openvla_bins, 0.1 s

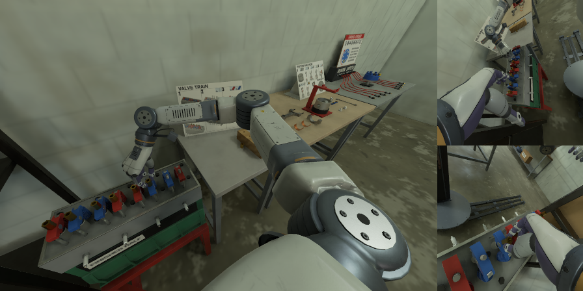R -251 127 517, 1 76 65, -45 58 -68, 3, tips 14 34 124, 16 60 125, 6 44 65, -10 41 57, -21 41 52. L -449 171 156, 0 76 65, -50 56 -66, 96, tips 15 12 123, 21 -106 124, 4 -106 125, -13 -107 122, -28 -104 102. Base. Head -40 40. Camera 551, 0 -76 -64

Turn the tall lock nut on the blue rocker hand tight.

127 128 128 128 157 153 0 128 128 128 128 128 128 128 129 127 128 128 128 128 129 128 128 128 128 128 128 128 255 128 128 128 128 128 128 128 128 128 128 128 128 128 128 128 128 128 128 128 128
